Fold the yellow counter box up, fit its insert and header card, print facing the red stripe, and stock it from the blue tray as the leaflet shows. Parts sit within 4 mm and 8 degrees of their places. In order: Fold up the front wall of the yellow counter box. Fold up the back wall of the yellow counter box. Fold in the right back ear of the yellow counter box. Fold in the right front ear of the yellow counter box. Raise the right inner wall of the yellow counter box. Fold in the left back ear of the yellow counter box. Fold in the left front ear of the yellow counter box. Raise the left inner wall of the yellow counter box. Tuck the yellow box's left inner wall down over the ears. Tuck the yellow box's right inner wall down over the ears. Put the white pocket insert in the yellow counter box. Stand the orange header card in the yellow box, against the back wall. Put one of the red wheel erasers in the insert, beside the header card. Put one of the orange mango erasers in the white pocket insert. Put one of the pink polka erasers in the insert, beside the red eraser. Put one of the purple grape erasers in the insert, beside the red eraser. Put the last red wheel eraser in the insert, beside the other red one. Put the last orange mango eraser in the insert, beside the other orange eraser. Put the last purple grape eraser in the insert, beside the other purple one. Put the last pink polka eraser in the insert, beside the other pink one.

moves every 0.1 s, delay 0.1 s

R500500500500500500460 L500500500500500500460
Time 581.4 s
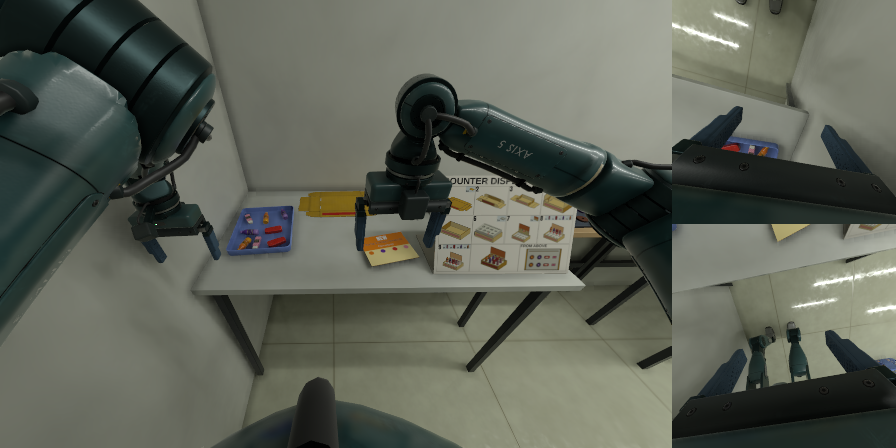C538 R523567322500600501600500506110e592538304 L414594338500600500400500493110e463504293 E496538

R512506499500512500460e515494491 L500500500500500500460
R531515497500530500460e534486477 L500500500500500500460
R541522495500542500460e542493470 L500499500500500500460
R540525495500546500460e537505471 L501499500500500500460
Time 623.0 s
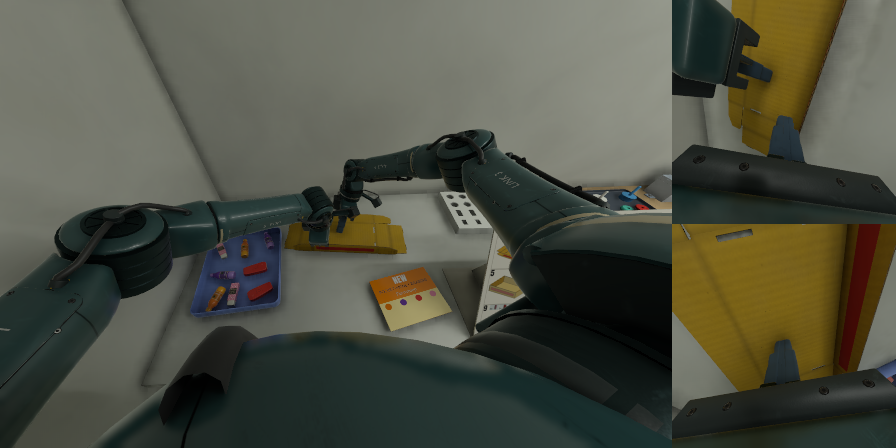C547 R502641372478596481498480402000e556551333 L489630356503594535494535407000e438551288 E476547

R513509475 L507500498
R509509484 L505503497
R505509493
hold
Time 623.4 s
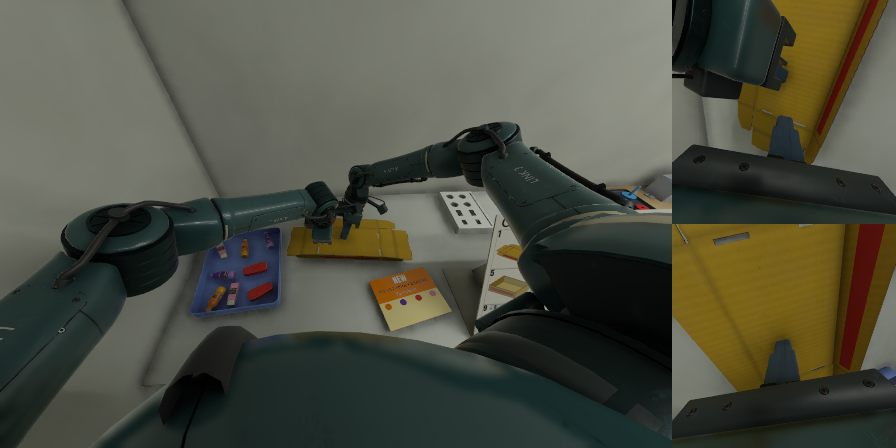C547 R504641367477596482498481402000e561548333 L491629355503594534494534406000e439551288 E476547

hold
R505489506502500500500
R508472519506501501500e511477500 L500500501500497499500
R514471542511502504500e512484499 L502498501499484490500
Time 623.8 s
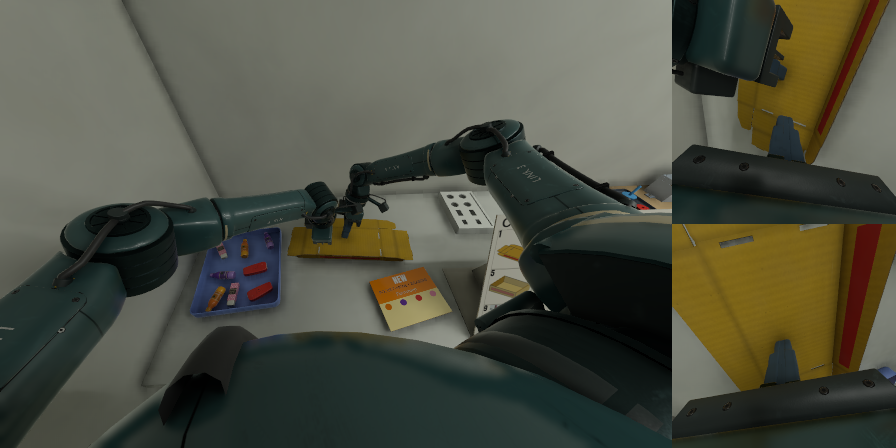C547 R506636370477596485498484401000e563544332 L491630355502594534496534406000e439551287 E476547

R521487555514502505500e508501498 L504497501498470481500
R523504556514503505500e503514498 L505499503496463476500
R518513545512502505500e496519500 L507500505495462475500
R511520526507501503500 L507501505493461476500
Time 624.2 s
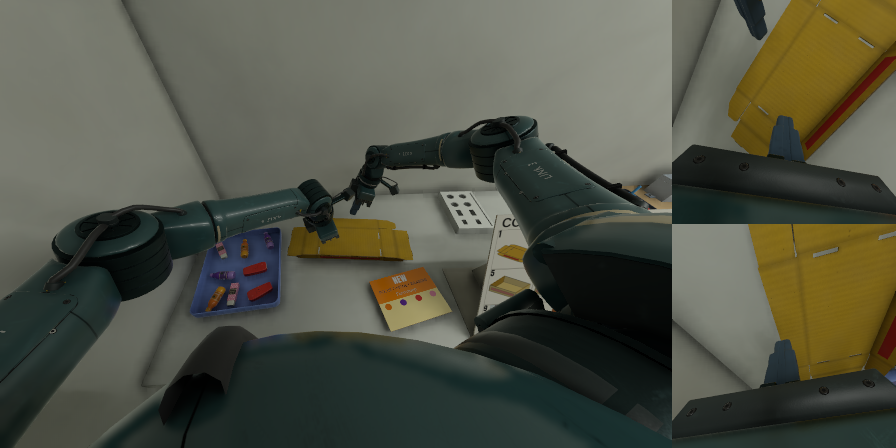C547 R514634392470595504495502400000e565548332 L493629356515593533550522416000e435554286 E476547

R503523509 L508501505492461476500
R500519501 L509504505490462476500
R500512499501500500500 L507507505489463476500
R500506500 L507513504488464477500
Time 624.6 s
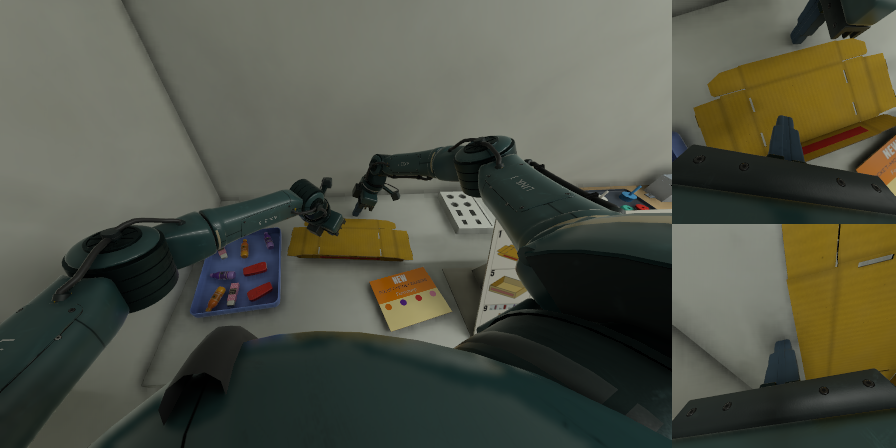C547 R516641394469595506495505400000e562554332 L497630359528591532589488457000e435560285 E476547

L505521504488467479500
L503528503493480487500
L501530502
L500525501
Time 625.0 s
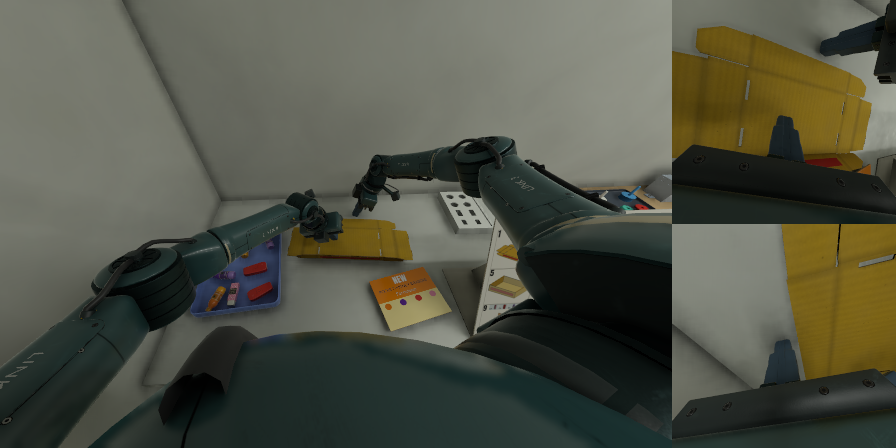C547 R516641394469595507495505400000e562554332 L498640360536588532593466489000e440568283 E476547

L500517500
L500509500
L499508500499500501500
hold
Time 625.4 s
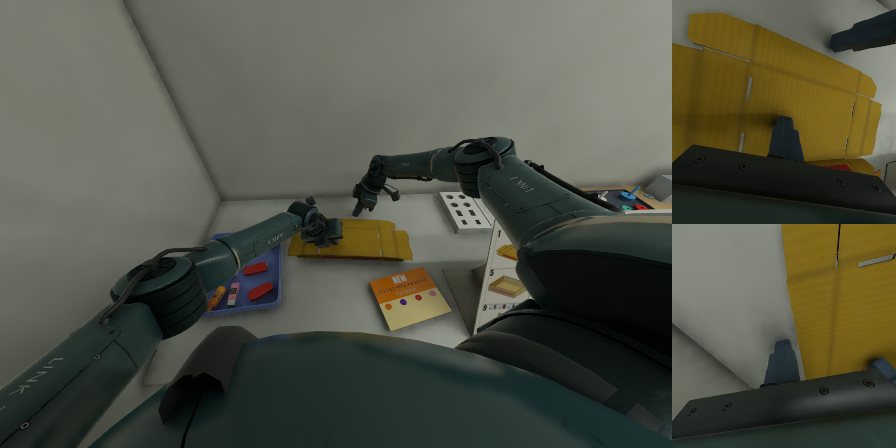C547 R516641395469595507495505400000e562554332 L499643360536588532593466489000e442569283 E476547

hold
R499505495 L500509500
R499504490 L500510500
R499504488
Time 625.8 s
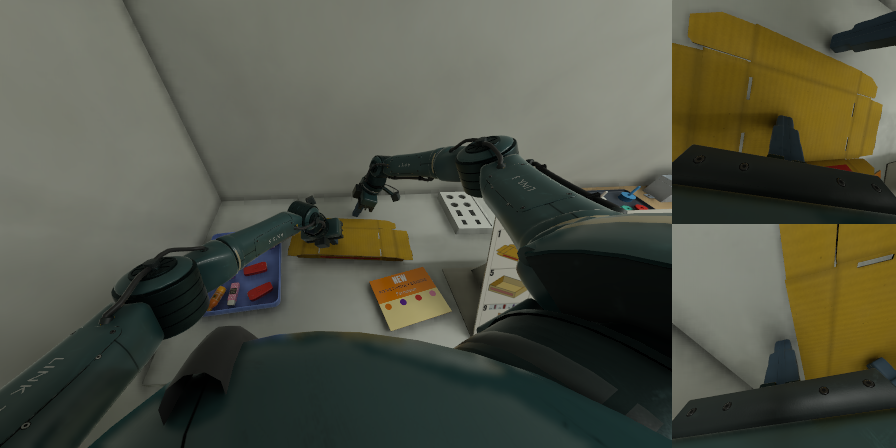C547 R516641394469595507494506400000e562553332 L499643360535588532593466489000e442569283 E476547

R499503493
R499499496
R499494494
R499489493
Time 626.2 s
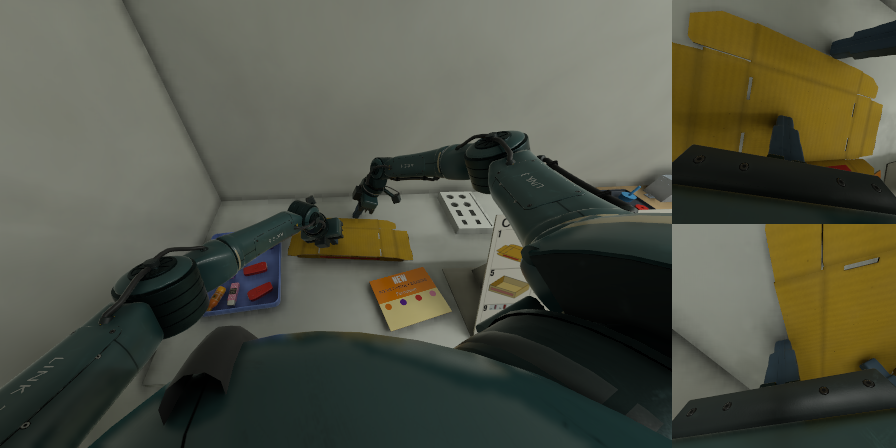C547 R516640391469595508494507400000e565551332 L499643360535588532594466489000e442569283 E476547

R498487492
R498488492
R498491494
R498499507496500500500
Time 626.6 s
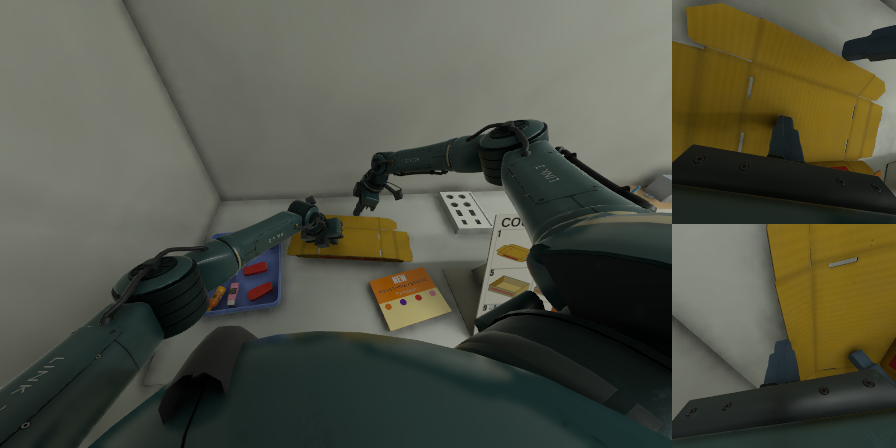C547 R516635389470595508494506400000e569546331 L498643360535588532594466489000e442569283 E476547

R499505519495500500500
R499506517
hold
hold
